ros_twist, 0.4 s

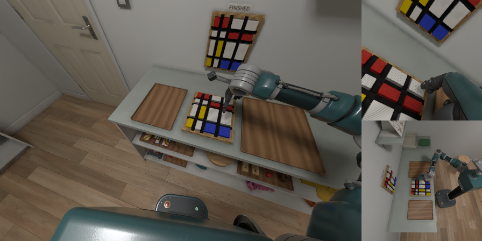R 555 -164 132, 1 0 -100, 95 -31 1, 96, tips 15 -11 123, 24 105 125, 6 106 126, -10 40 66, -22 39 59. Base. Camera 126 5 548, 58 7 -81, 12 -99 0

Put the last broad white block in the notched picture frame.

twist: {linear: {x: -0.204, y: 0.089, z: 0.117}, angular: {x: 0.00, y: 0.01, z: -0.19}}
gripper: {position: 0.096}
thumb: {thumb_x: 0.000, thumb_y: 0.000, thumb_z: 0.000}
index: {index_x: 0.000, index_y: 0.000, index_z: 0.000}
middle: {middle_x: 0.000, middle_y: 0.000, middle_z: 0.000}
ring: {ring_x: 0.000, ring_y: 0.000, ring_z: 0.000}
little: {little_x: 0.000, little_y: 0.000, little_z: 0.000}
cmd_vel: {linear: {x: 0.000, y: 0.000}, angular: {z: 0.000}}
